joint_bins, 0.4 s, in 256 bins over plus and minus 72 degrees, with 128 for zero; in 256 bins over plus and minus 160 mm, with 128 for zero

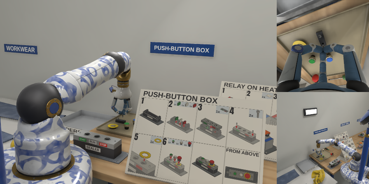R joints 17 74 52 43 -51 76 75, 707 3 52, 3 1 -100, 54 -84 1, 3, tips 0 -9 132, 9 5 132, -8 5 132. Torso joints 581. Base. Camera -470 -409 468, 94 26 -23, 28 -96 3

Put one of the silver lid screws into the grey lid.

147 100 130 184 122 91 151 0 128 130 127 126 127 126 130 127 126 128 128 128 128
